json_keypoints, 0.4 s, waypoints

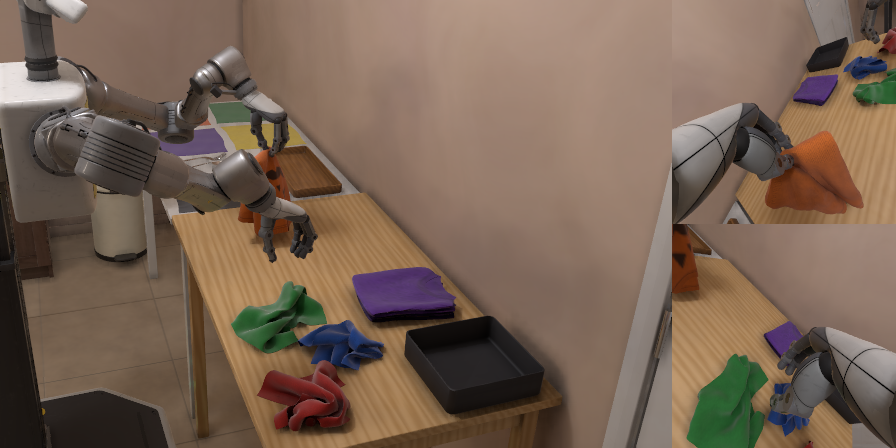R 472 -360 973, 0 0 -100, 98 22 0, 39, tips 14 23 134, 25 78 135, 7 78 135, -12 79 131. L 568 55 1038, 3 -2 -100, -77 64 -4, 0, tips 18 -45 133, 26 -62 136, 6 -60 134, -11 -56 131. Base. Camera 19 -1720 1747, 35 83 -44, 93 -37 4
{"right": {"points": [472.2, -360.4, 1092.6, 443.3, -366.3, 972.6, 501.2, -353.4, 972.7], "thumb": [14.0, 22.8, 134.1], "index": [24.7, 78.5, 135.5], "middle": [6.5, 78.3, 135.5], "ring": [-11.8, 79.4, 130.9]}, "left": {"points": [565.0, 58.0, 1157.7, 560.7, 61.4, 1037.4, 576.0, 48.6, 1038.1], "thumb": [17.7, -45.0, 132.8], "index": [25.6, -61.7, 135.7], "middle": [6.0, -60.1, 134.4], "ring": [-11.2, -56.1, 131.3]}, "base": [0.0, 0.0, 0.000]}

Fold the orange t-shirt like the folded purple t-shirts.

{"right": {"points": [472.2, -359.9, 1092.8, 443.8, -365.8, 972.8, 500.7, -353.1, 972.8], "thumb": [14.1, 22.6, 134.1], "index": [24.6, 76.7, 135.4], "middle": [6.4, 76.5, 135.4], "ring": [-11.8, 79.0, 130.9]}, "left": {"points": [520.2, 17.8, 1155.1, 515.2, 20.3, 1034.8, 533.1, 11.4, 1035.5], "thumb": [18.7, -59.8, 126.8], "index": [23.1, -50.5, 131.4], "middle": [6.2, -56.0, 132.4], "ring": [-11.2, -56.5, 130.9]}, "base": [-0.2, -0.4, 0.000]}
